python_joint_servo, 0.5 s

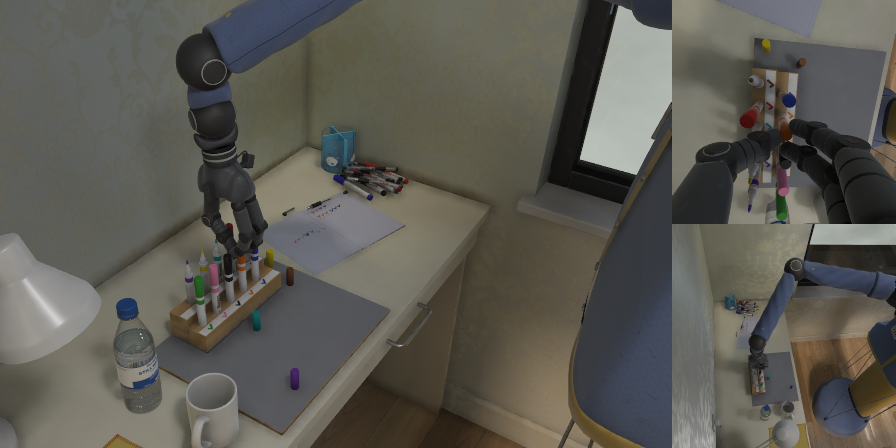R joints 91 27 -117 84 -69 6 -29, 808 -180 160, -10 -4 -99, -99 6 10, 2, tips 0 -14 177, 15 15 179, -15 6 176. Torso joints 863. Base. Camera 151 670 922, 39 -74 -56, -87 -48 3
arm.servo_j([1.580, 0.467, -2.035, 1.472, -1.196, 0.109, -0.506])
arm.gripper.move(0.002)
arm.move_thumb(0.000, -0.014, 0.177)
arm.move_index(0.015, 0.015, 0.179)
arm.move_middle(-0.015, 0.006, 0.176)
torso.move(0.863)
base.move(0.000, 0.000, 0.000)

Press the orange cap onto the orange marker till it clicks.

arm.servo_j([1.578, 0.467, -2.036, 1.471, -1.194, 0.108, -0.507])
arm.gripper.move(0.015)
arm.move_thumb(0.000, -0.021, 0.177)
arm.move_index(0.015, 0.021, 0.179)
arm.move_middle(-0.015, 0.015, 0.177)
